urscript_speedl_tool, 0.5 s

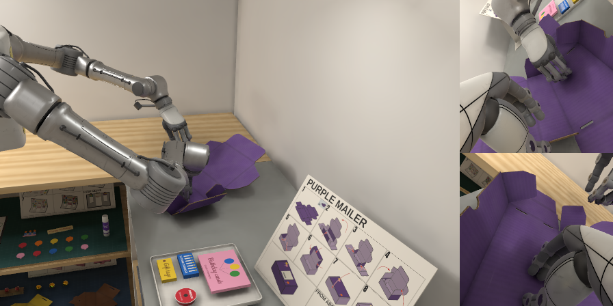R -132 799 1338, 0 100 -1, -30 1 95, 26, tips 15 28 134, 24 70 135, 6 71 135, -11 74 131. L -174 690 1527, 16 98 13, -62 0 78, 30, tips 15 -28 134, 25 -73 136, 6 -73 135, -12 -74 132. Base. Camera 817, 1 43 91, 100 -3 0

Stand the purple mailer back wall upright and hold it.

speedl(in_tool([0.000, 0.000, 0.000, 0.00, 0.00, 0.00]), a=5) # right
rq_move(185) # right
set_thumb([0.000, 0.000, 0.000]) # right
set_index([0.000, 0.000, 0.000]) # right
set_middle([0.000, 0.000, 0.000]) # right
set_ring([0.000, 0.000, 0.000]) # right
speedl(in_tool([0.018, 0.002, 0.087, 0.00, 0.00, 0.00]), a=5) # left
rq_move(182) # left
set_thumb([0.000, 0.000, 0.000]) # left
set_index([0.000, 0.000, 0.000]) # left
set_middle([0.000, 0.000, 0.000]) # left
set_ring([0.000, 0.000, 0.000]) # left
set_base([0.000, 0.000, 0.000])
